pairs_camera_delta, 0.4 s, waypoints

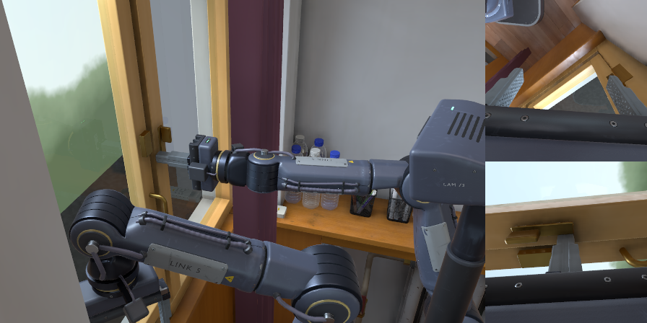R -172 -9 975, -96 -14 24, 1 85 52, 0. L -177 269 694, 1 85 52, -89 25 -39, 110. Camera 1904, 0 -85 -52

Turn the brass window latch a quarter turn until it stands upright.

R: position x=+31 y=+10 z=-16 rotation rx=-0.2 ry=+2.0 rz=+1.8 grip=+54 | L: position x=+0 y=+0 z=+1 rotation rx=+0.0 ry=-0.1 rz=+0.0
